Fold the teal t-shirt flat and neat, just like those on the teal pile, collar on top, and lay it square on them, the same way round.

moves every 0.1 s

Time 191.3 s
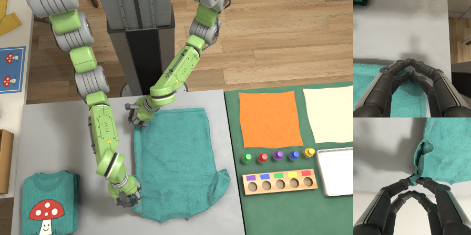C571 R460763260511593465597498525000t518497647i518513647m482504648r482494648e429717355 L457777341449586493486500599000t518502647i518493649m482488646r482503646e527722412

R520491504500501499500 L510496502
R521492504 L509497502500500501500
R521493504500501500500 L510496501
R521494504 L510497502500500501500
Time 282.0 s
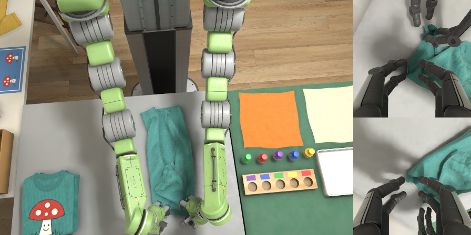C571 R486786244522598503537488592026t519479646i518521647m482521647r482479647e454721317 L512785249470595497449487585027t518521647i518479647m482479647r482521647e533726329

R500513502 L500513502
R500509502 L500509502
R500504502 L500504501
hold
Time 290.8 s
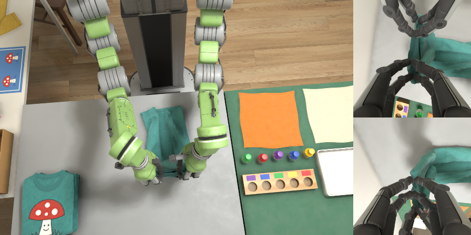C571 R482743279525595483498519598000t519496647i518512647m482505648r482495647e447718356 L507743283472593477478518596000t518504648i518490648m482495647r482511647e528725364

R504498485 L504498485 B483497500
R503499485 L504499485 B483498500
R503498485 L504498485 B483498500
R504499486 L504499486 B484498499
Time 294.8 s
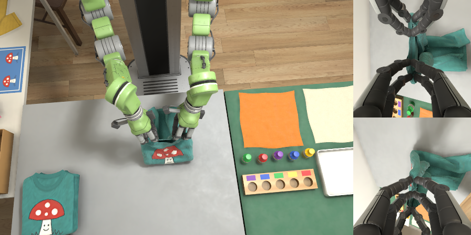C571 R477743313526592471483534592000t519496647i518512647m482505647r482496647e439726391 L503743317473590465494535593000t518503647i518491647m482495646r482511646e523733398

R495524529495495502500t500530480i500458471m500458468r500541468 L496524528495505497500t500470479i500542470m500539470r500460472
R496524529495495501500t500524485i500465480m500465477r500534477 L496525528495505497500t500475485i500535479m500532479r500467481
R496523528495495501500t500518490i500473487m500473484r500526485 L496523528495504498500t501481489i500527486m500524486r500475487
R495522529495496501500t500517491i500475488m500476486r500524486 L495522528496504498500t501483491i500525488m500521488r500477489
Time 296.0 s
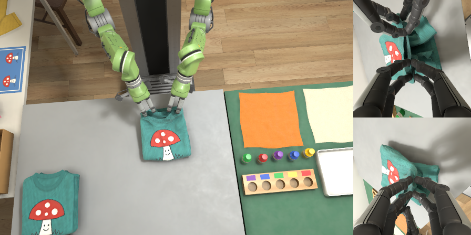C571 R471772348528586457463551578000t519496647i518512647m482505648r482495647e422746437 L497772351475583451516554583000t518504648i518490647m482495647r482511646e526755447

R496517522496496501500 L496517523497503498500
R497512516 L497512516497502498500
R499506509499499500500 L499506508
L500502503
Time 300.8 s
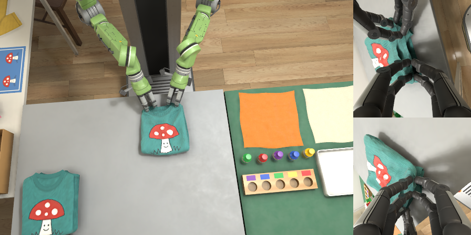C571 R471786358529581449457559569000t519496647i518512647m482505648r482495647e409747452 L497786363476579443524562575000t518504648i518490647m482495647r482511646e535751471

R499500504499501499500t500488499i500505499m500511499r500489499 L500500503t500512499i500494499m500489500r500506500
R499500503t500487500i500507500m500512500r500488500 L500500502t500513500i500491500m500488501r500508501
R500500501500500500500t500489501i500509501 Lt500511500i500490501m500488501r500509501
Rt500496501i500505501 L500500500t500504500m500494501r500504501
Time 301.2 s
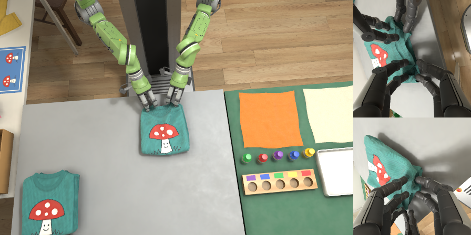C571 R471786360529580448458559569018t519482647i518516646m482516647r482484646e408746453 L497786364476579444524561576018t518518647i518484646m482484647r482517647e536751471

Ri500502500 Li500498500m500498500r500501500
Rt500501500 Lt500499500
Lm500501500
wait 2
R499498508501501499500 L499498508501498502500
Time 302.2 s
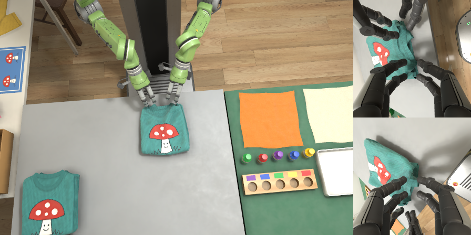C571 R470779363527584454464554576020t519482647i518518646m482518647r482482647e409745452 L497779368477582448515556582020t518518647i518482646m482482647r482518647e536750469

R499478485512507500500 L505478485512493501500
R500482478512506501500 L506483477512493500500
R500484472512506501500 L506485471512493500500
R500486467511506501500 L507487465512494500500
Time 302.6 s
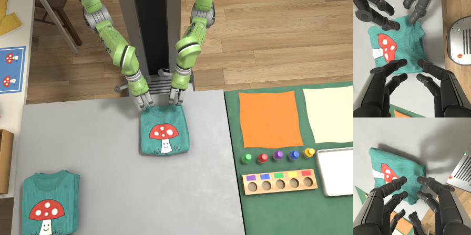C571 R469772355523591466471539587020t519482647i518518646m482518647r482482647e421744438 L499772360481590461505541591020t518518647i518482646m482482647r482518647e528753449

R500489464511506502500 L507488460512494500500
R500491462511506502500 L507491459512494500500
R500493462511506501500 L507493459511494500500
R499496465510505501500 L506496462510494499500
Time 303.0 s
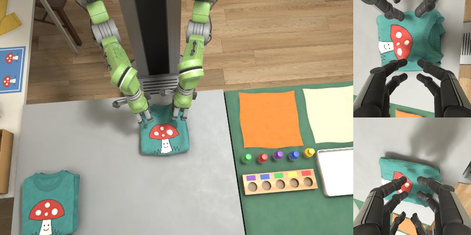C571 R469768339519596480478523595020t519482647i518518646m482518647r482482647e431739417 L502768343483596476497524597020t518518647i518482646m482482647r482518647e522747423

R499498468509504502500 L505498465510495499500
R501501469508504502500 L504501467509496499500
R502504470508504502500 L504504467508496499500
R502507469507503503500 L503508467508496499500
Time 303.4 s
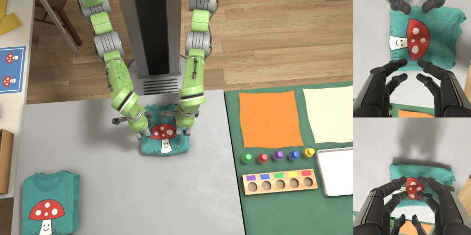C571 R469769325515599493484510598020t519482647i518518646m482518647r482482647e436733399 L504768328486598489491510599020t518518647i518482646m482482647r482518647e521738404

R502508470507503503500 L503509468507497499500
R502508475505503502500 L502509474506498499500
R502506483504502501500 L501507482504498500500
R501503493 L501505492
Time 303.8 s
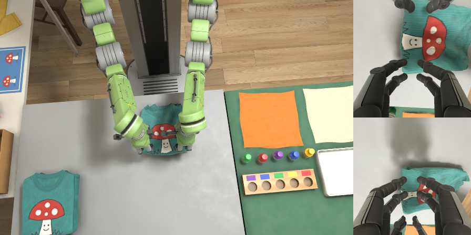C571 R470772314512599502487500599020t519482647i518518646m482518647r482482647e440728385 L505772316487599499487500599020t518518647i518482646m482482647r482518647e520733391

R500500499 L500501499
hold
hold
hold
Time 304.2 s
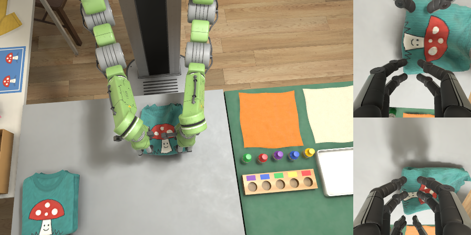C571 R470772314512599502487500599020t519482647i518518646m482518647r482482647e440728385 L505772316487599498487500599020t518518647i518482646m482482647r482518647e520733390

hold
R500503502 L500503501500500499500
R500506503 L499506503
R500510504 L499509504
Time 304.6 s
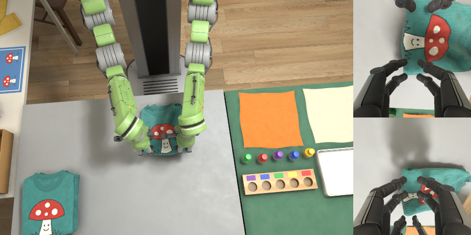C571 R470774314512599502487500599020t519482647i518518646m482518647r482482647e440729385 L505774316488599498487500599020t518518647i518482646m482482647r482518647e520733391

R501512504 L499512505
R501514503 L499514504
R500514502 L499515502500501500500
R500514502 L499515501
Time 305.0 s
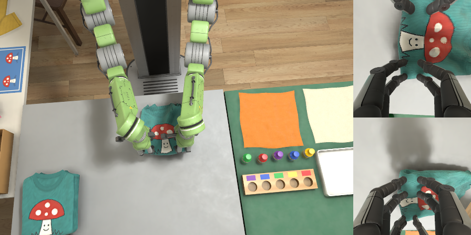C571 R470780315512599502487500599020t519482647i518518646m482518647r482482647e440732386 L505780317488599498487500599020t518518647i518482646m482482647r482518647e520736392

R499514501 L500514501
R500514501 L500513501
R500514501 L500513501
R500511501 L500511501
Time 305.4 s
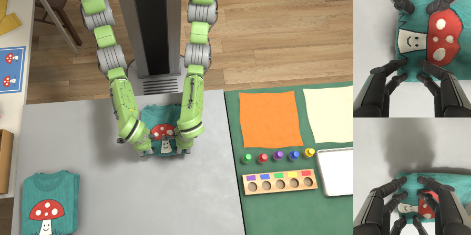C571 R470786315512599502487500599020t519482647i518518646m482518647r482483647e440735387 L505786317488599499488500599020t518518647i518482646m482482647r482518647e520739393

R500508501 L500508501
L500504501
Rr500499500
R499501501
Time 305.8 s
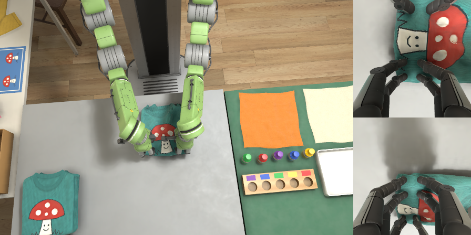C571 R471788315512599502487500599020t519482647i518518646m482517647r482483646e440735387 L505788317488599498488500599020t518518646i518482646m482483647r482518646e520739393

Ri500499500
Ri500499501m500501500
R500500501t499500500 Lm500499499
hold
Rm500501500 Lm500499500
hold
Rr500498501 L500500501
Rt500500499i500500499
hold
Rt501500499
hold
R500501501t501499500r500499500 L500501501
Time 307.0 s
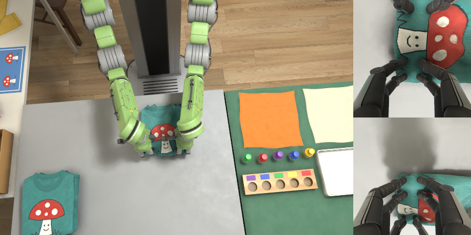C571 R470788315512599502487500599019t519482646i518518646m482518646r482482647e440736387 L505788317488599498488500599020t518518646i518482646m482482646r482518646e520740393

R500502501t500503499i500494498m500494498r500507498 L500502501
R500503501500501500500t500508498i500487496m500487496r500514495 L499503502500499500500t500501501r500500501
R500503501t500513495i500481492m500481492r500520491 L499504502
R500502501t500510497i500485494m500485494r500515494 Lm500499501
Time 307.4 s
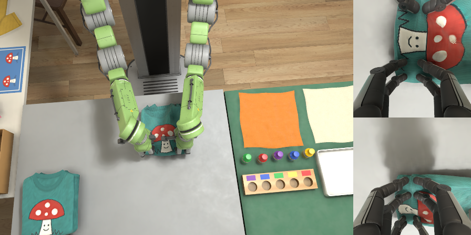C571 R470789315512599502488500599002t519489644i518507643m482508643r482492643e440736387 L505789317488599498487500599020t518518647i518482646m482482646r482517646e520740394

Rt500504499i500495499m500494498r500507498
Rt500500501i500500501m500497500r500503500 Lm500500501r500502501
Rt500499501i500502502m500499501r500501501 Lt501500500
Rt500499501i500503502m500500501r500500501
Rt500498501i500503502m500501501r500499501 Lt500500499
Ri500503502 Lr500503500
Ri500503501m500502501r500498501
Rt500498501i500503501 Lr500503501
Rm500502501r500498501
Ri500503501m500503501r500498501
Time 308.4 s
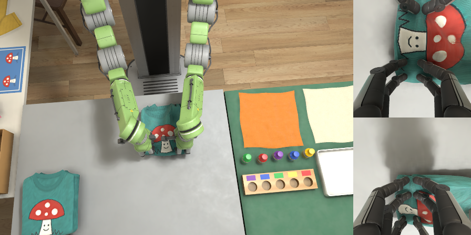C571 R471789315512599502488500599006t519488645i518510645m482509645r482491645e440736387 L505789317488599498487500599020t519518646i518482646m482482647r482517646e520740394

hold
R500499501r500497501 L500501502t500505500i500496500m500494500r500508501
R500492501t500495501i500506501m500506501r500494501 L500494501t500508500i500494500m500492500r500511501
R500484501t500491501i500510501m500511501r500489501 L500486501t500508500m500491500r500511501
R500476501499499500500t500490501i500512501m500512501r500487501 L499477502500501501500r500508501
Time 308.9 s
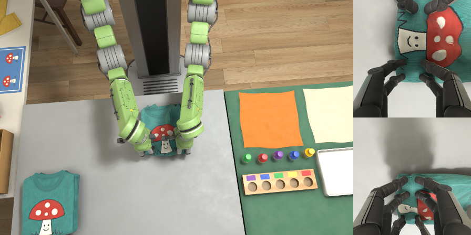C571 R470786315512599502488500599016t519483646i518515646m482515646r482486646e440735387 L505786317488599498487500599031t519525646i518477646m482476647r482526647e520739393

R499471504499499499500 L499472505499501501500t500501500m500499500r500501500
R499471512498500498500 L498472512498500502500t500494499i500509498m500510498r500489497
R499473519497500497500m500502500 L497474521496500503500t500501500i500500501m500501500r500498499
R500478526497500497500 L496478529496500504500t500498500i500503499m500504499r500495499
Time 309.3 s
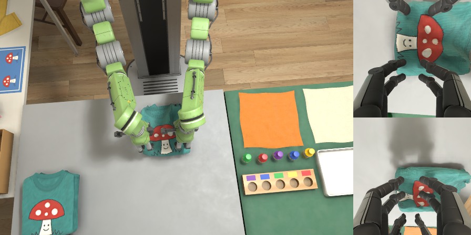C571 R470774319515599498487504599031t519476647i518523647m482523647r482476647e438733392 L504775321485599495488503599027t519524646i518480646m482479646r482522646e520737398

R500484529497500497500 L496484532496500503500t500500501i500496501m500497501r500502501
R499492530497500497500 L495491532497500503500e502509530
R499498528497499498500 L494497531497501503500e502511530
R499501528497499498500 L494501530497501502500e502510531
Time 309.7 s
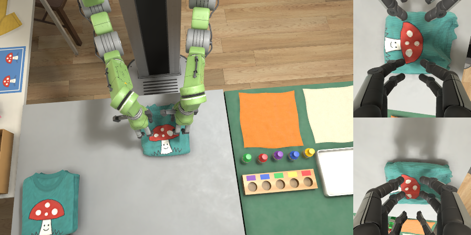C571 R470770331519598493487509599031t519476647i518524647m482524647r482476647e435736404 L502770334481597489488509599030t519524647i518477647m482476647r482524647e522740412

R499501529498500499500 L494501531497500501500
R499502531498500499500e491504531 L494502533497500502500
R499502532497500499500 L494502533497501502500
R499503533497500498500 L494503534497501502500
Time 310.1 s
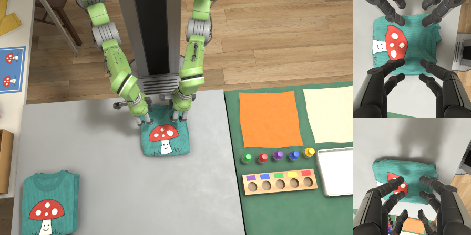C571 R470771344521597488488514598031t519476647i518524647m482524646r482476647e431739417 L499771348478596484488514598031t519524647i518477647m482476647r482524647e523744427

R499505531498500498500 L493504533498500502500
R499505525499500499500 L495504527498500501500
R499503518499499500500 L496503518
R499502509 L498502509
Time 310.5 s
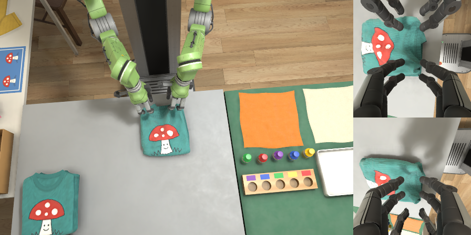C571 R470772355522596486487517598031t519476647i518524647m482524647r482476647e426742428 L497772359477595480488517598031t519524647i518477647m482476647r482524647e525746439

R500501502500500500500 L500501502500500501500
hold
hold
R500503502 L500502503
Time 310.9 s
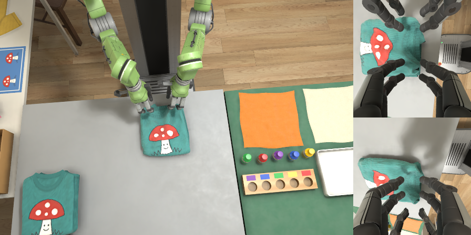C571 R470773355522596486487517598031t519476647i518524647m482524646r482476647e426742429 L497773359476595480488517598031t519524647i518477647m482476647r482524647e525746440

R501506502 L500506504
R502510503501500500500 L500511505
R502513503 L500513506501500500500
R501515502501500500500 L500514506
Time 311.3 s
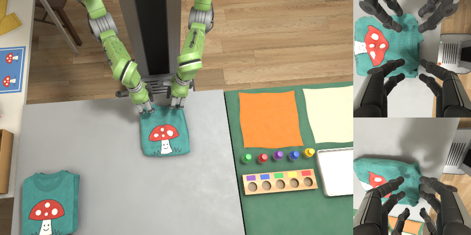C571 R470776356522597487487517598031t519476647i518524647m482524646r482476647e426743429 L497776361476595481488517598031t519524647i518477647m482476647r482524647e526747442

R501515502 L500515504
R501515501501500499500 L500516502501500500500
R500515501501500500500 L500515501
R500516501501500500500 L500515501501500500500
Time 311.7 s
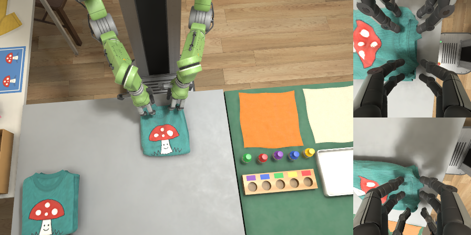C571 R471783356523597488487515598031t519476647i518524647m482524646r482476647e425746430 L497783362476595482488515598031t519524647i518477647m482476647r482524647e526749444

R500515500 L500515501
R500512500 L500512500
R500509501501500500500 L500509500500500500500
hold
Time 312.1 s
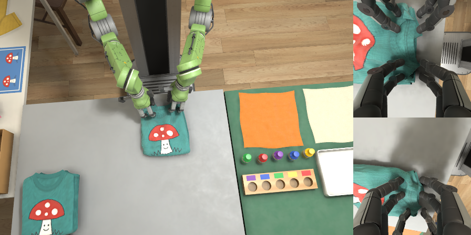C571 R471789356523597489487514598031t519476647i518524647m482524646r482476647e425747431 L497789362476596483488514598031t519524647i518477647m482476647r482524647e526750445

hold
Rt499500500 L500501501
hold
Le499505497
hold
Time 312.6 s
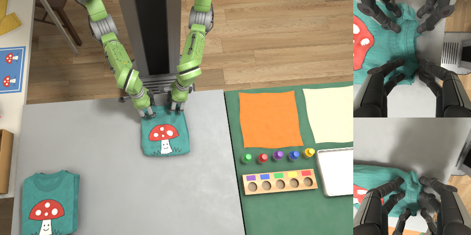C571 R471789356523597489487514598031t518476647i518524647m482524646r482476647e425747431 L497789362476596483488514598031t519524647i518477647m482476647r482524646e526751445

hold
hold
Rt501500500
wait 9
Rt499500500
hold
hold
Lr500501501
hold
R500501500t501505500i500495500m500495500r500505500 L500501500501500500500t500495500i500505500m500505500r500496500
L500502499r500495500
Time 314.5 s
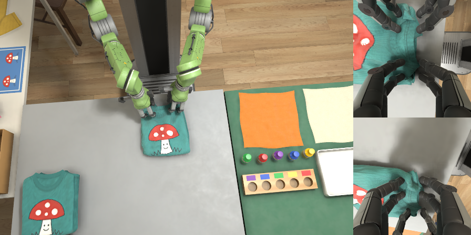C571 R471789356523597489487514598027t518478647i518522647m482522647r482478647e425747430 L497789362476596484488514598026t519521647i518479647m482477647r482522647e526751444

R500502500501500500500i500495500m500495500r500505500 L500503498501500501500t500495500i500505500m500505500r500494500
R500503500t500505500i500495500m500495500r500505500 L500504498502500501500t500495500i500506500m500505500r500495500
R499503500501501501500t500505500i500495500m500495500r500505500 L500504499t500495500i500505500m500505500r500495500
Rt500505500i500495500m500495500r500505500 Lt500495500i500506500m500505500r500495500
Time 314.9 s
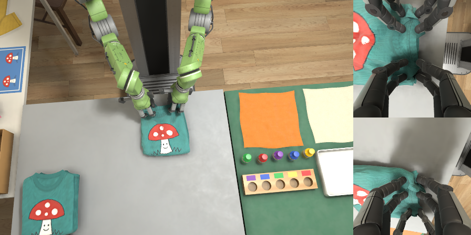C571 R471789356522597490488513598018t518482647i518516647m482516647r482484647e426747430 L497789360476596484488513598013t519515647i518485647m482482646r482516647e526751443

R500503501501500500500t500499500i500495500m500495500r500505500 Lt500495500i500506500m500499501r500495500
Ri500494500m500495500r500505500 Lt500495500i500506500r500494500
Ri500494500m500495500r500505500 Lt500495500i500506500r500494500
Ri500494500m500495500r500506500 Lt500495500i500506500r500494500
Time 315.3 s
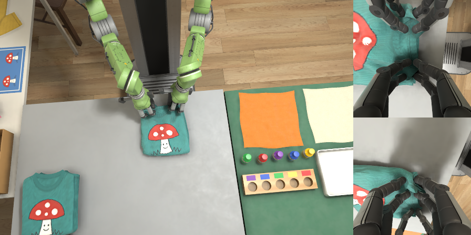C571 R471790356522597490488513598015t518481647i518512647m482511647r482489647e426747430 L497789361476596484488513598002t519509647i518491647m482481646r482511647e526751443

Ri500493499m500495500r500506500 Lt500495500i500506500r500493499
Ri500493499m500495500r500506500 Lt500495500i500506499r500493499
Ri500493499m500494499r500507499 Lt500494499i500507499r500493499
Ri500493499m500493499r500508498 Lt500494499r500493499
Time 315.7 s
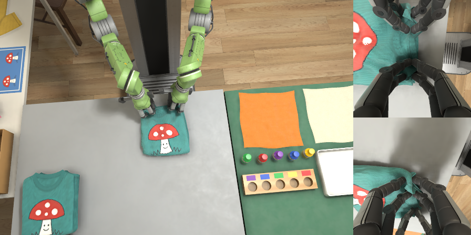C571 R471790356522597490488513598009t518480647i518506647m482508648r482492648e426747430 L497789361476596484488513598000t519506648i518493649m482480646r482507648e526751443

Ri500494499m500492499r500508498 Lt500493497i500510495m500507498r500491496
Rt500511496i500485492m500482491r500519490 Lt500480489i500528483m500525489r500474484
Rt500523490i500470479m500467478r500535477 Lt500470480i500542469m500540478r500461471
Rt500532483i500460466m500455463r500547462 Lt500467476i500546462m500542474r500462468
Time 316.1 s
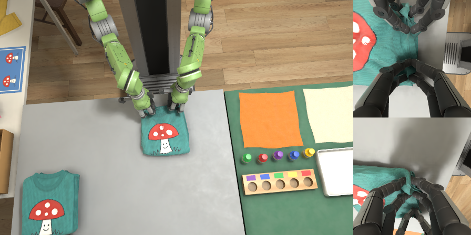C571 R471790356522597490488513598001t518483645i518500645m482507648r482492648e426747430 L497789361476596485488513598000t519503647i518494648m482483645r482500645e526751443

Ri500462468 Lt500468477i500546463r500463469
Lm500541475
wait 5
R500499501501500500500 L501500501
R500495501 L501496501
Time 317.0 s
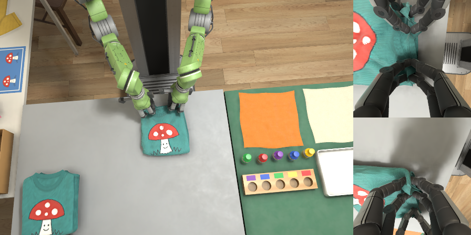C571 R471789356522597491488512598000t518484645i518500645m482507648r482492648e426747430 L497789361476596485488512598000t519503647i518494648m482484644r482500644e526751443

R500489500 L500491500501500500500
R500485499 L500486499501500500500e499498493
R500483498 L501483499e499498492
R500483498 L501483498
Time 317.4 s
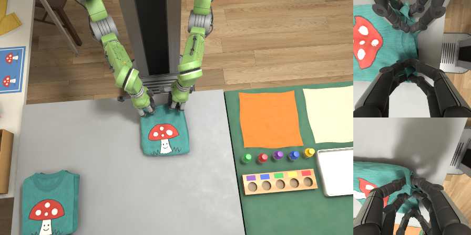C571 R471784355522597491488512599000t518484645i518500645m482507648r482492648e426745428 L497784360476596486488511599000t519503647i518494648m482484644r482500645e525750440

R500483498 L500483498499500500500
R500484497 L500484498
R500487497499500500500 L500487498
R500490498 L500491498
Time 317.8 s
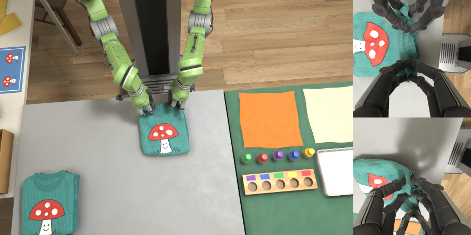C571 R471777354522597490488513598000t518484645i518500645m482507648r482492648e427743426 L498777359476596485488512598000t519503647i518494648m482484645r482500645e525748438

L500495499
hold
hold
hold
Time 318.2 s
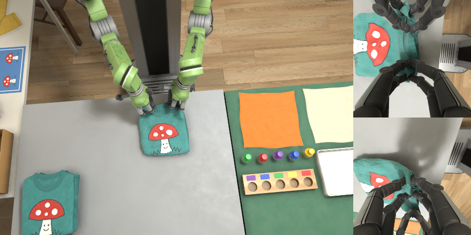C571 R471776353522597490488513598000t518484645i518500645m482507648r482492648e428743426 L498776358476596485488512598000t519503647i518494648m482484645r482500645e525747437

hold
R500499501
R500499502
hold
hold
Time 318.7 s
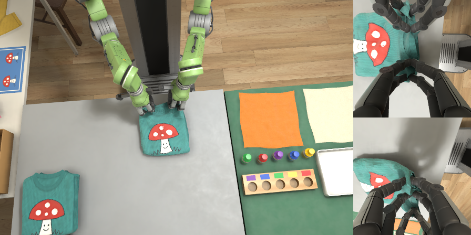C571 R471776354522597490488513598000t518484645i518500645m482507648r482492648e427743426 L498776358476596485488512598000t519503647i518494648m482484645r482500645e525747437

hold
hold
R500493499499500499500 L500493499499500500500
R501486496 L500485496
R501478492499500500500 L501477493498500500500
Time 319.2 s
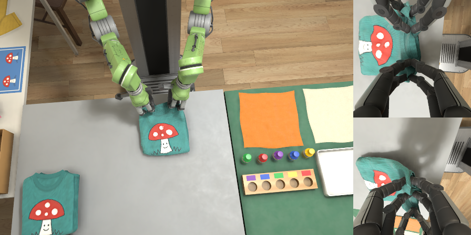C571 R471773352523597489488514598000t518484645i518500645m482507648r482492648e428742425 L498772357476596484488513598000t519503647i518494648m482484645r482500645e524746436

R502473489498500500500 L501473490498500499500
R502471487498500500500 L501471487498500499500
R502472486498500500500 L501471486498499500500
R502473484498500500500 L502473485497499500500
